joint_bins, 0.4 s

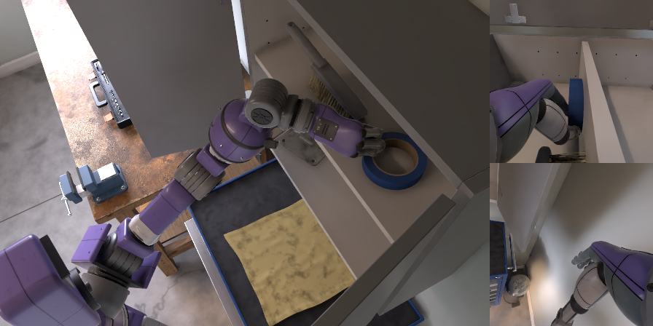R joints 8 138 66 89 120 -97 42, 362 -193 210, 0 0 -100, 100 0 0, 96, tips 15 -12 123, 21 106 124, 4 106 125, -13 107 122. L joints 150 43 -62 39 71 -71 -60, 587 465 309, 69 49 -53, -70 64 -32, 3, tips 15 -33 124, 16 -59 125, 6 -44 72, -10 -40 63. Torso joints 483. Camera 562 -25 1009, -24 46 -85, 94 31 -10

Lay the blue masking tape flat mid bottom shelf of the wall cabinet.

128 128 128 128 128 128 128 255 128 128 128 128 128 128 128 128 128 128 128 128 137 125 129 123 126 120 127 0 128 127 128 128 129 127 128 128 126 128 128 126 128
